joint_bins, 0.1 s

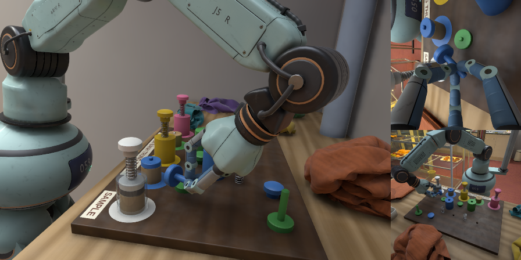R joints 36 53 64 5 98 1, 380 -279 76, -50 42 -76, 58 -49 -65, 3, tips 0 -6 144, 11 4 146, -11 4 146. Torso joints 294. Base. Camera 368 -687 297, 3 95 -31, 100 -2 4

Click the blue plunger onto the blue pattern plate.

128 116 141 128 114 128 0 128 127 129 128 128 128 128 128 128 128 128 128 128
